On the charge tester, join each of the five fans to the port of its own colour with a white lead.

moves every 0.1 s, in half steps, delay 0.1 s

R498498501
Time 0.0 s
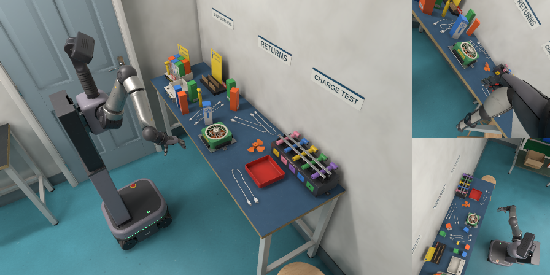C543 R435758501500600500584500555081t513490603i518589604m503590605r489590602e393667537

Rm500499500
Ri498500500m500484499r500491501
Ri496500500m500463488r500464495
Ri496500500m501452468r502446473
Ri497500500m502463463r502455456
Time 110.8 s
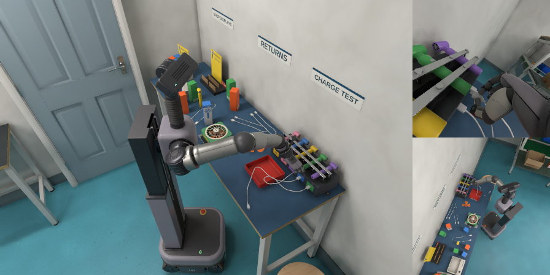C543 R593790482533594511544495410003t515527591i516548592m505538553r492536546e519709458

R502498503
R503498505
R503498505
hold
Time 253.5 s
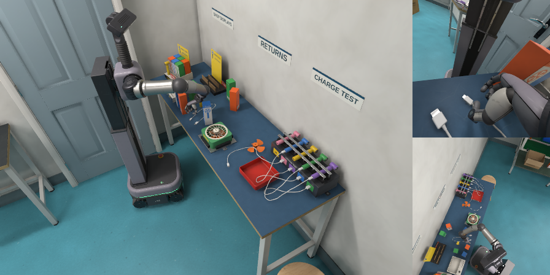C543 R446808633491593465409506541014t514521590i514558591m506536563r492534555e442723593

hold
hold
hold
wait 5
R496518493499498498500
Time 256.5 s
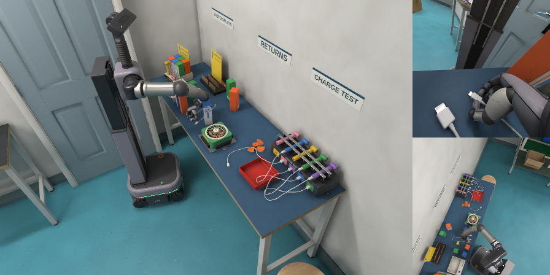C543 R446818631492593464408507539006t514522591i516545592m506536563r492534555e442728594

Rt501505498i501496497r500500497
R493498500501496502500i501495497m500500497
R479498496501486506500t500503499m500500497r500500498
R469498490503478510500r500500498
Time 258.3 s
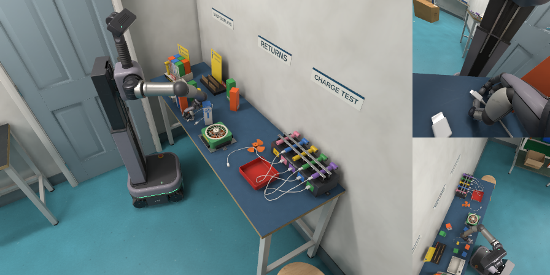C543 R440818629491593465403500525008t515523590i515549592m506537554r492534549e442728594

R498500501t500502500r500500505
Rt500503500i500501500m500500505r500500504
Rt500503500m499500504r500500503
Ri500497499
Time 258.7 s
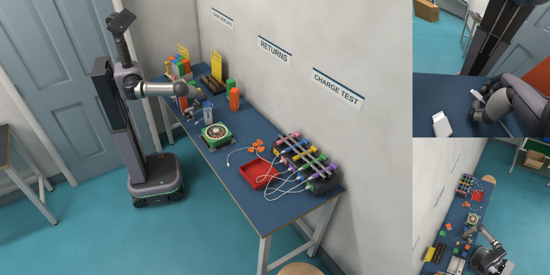C543 R441818629491593465403500525012t515522590i514556591m506536559r492534554e442729594

Rt500504499i501495499m500500499r500500498
Rt500502499i501497499m500500497
Rt500503500i500497501m500500501r500500501
R498498501t500503501i500497501
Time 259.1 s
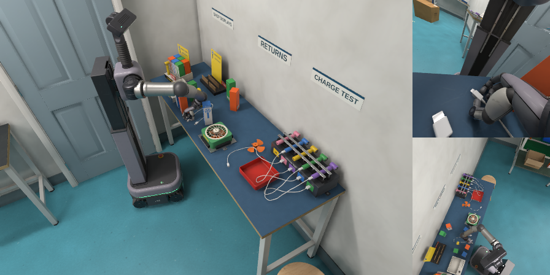C543 R440818629491593465403500525007t515525590i515552590m505536560r492534553e442729594

R498496501i500496501
Rt500503500i501495500
Rt500499499i500499499
Rt500502498i500497498m500500498r500500498
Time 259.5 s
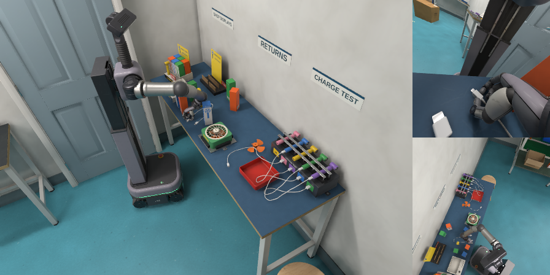C543 R440818629491593465403500525003t515527591i515550592m505536562r492534556e442728594

Ri500498498m500500497
Ri500498499r500500497
Rt500502500m500500497
Rr500500498
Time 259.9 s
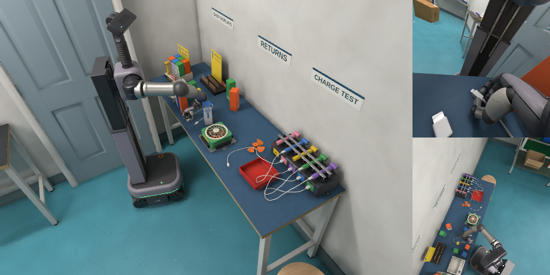C543 R440818629491593465403500525003t515527590i515549591m505536560r492534554e442728594

Rr500501498
hold
hold
R498474501t501504498i501496498m500501499r500500499
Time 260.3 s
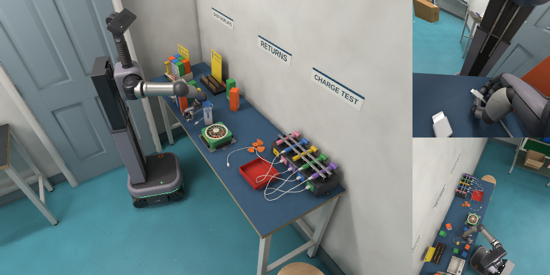C543 R440818629491593465403500525003t515527590i515549591m505536558r492535551e442728594

R498450501t501505498i501495498m500500498r500500498
R498422501m500500497
R497404502r500500498
R497384502m500500498r500501498
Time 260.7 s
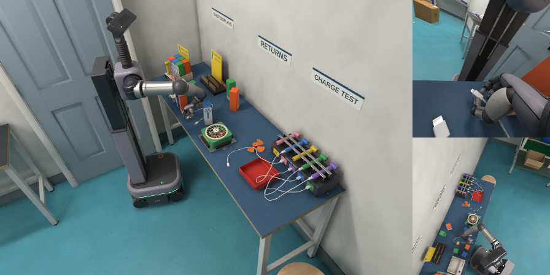C543 R440810629492593465403501525003t515527590i515549591m505536556r492535549e442724592

R498368501500498500500m500501498
R501360502498490501500
R504360502498480501500t501506498i501494498r500501499
R508374502497468502500t501507497i501493497m500501499
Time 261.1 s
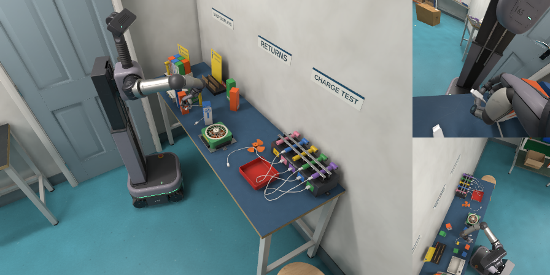C543 R441790629493593465403501522003t515527590i515549591m505537553r492536548e440712587

R511390503496458500500t501509496i501492496
R514404504494452501500t501510496i501491495
R514410504494450501500t501506497i501495497
R515412503494448501500t501505498i501496498
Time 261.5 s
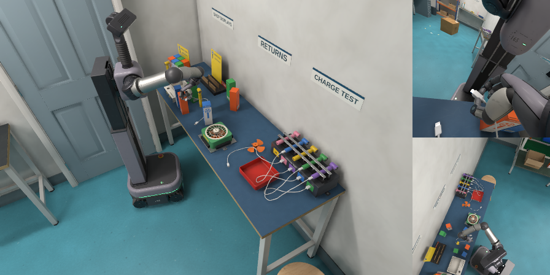C543 R443773629500593462400500500003t515527590i515549592m505538553r492537547e437702589

R515412503495448499500
R514412501495448499500
R513412502495448499500e475450521
R513414502495448499500e465436527
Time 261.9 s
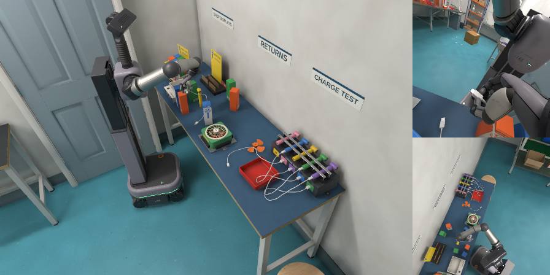C543 R446759629512592462404500472003t515527590i515549592m505538553r492537547e435695593

R513414502495448499500e455426534
R514414501496448498500e444420535
R514412501496448498500e438420532
R514414501496448498500e433424528
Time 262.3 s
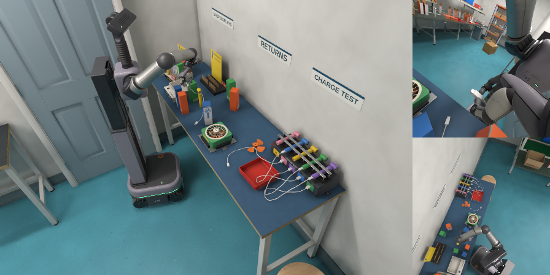C543 R449745629523591465416500446003t515527590i515549592m505538553r492537547e428685597

R513414499495448496500e428428524
R512420497495448496500e425434518
R511422496495448496500e431444506
R510426494495448496500e443456489
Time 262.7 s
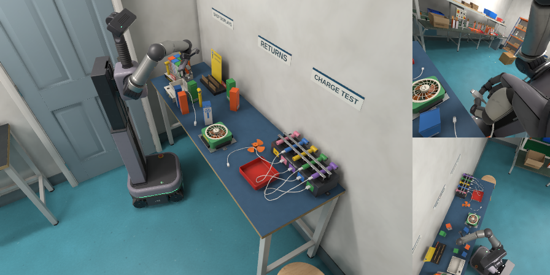C543 R452732629534589471434500425003t515527590i515549592m505538553r492537547e417673601

R510430494495448496500
R512434493498448497500
R511438491498448497500
R510440489498448497500
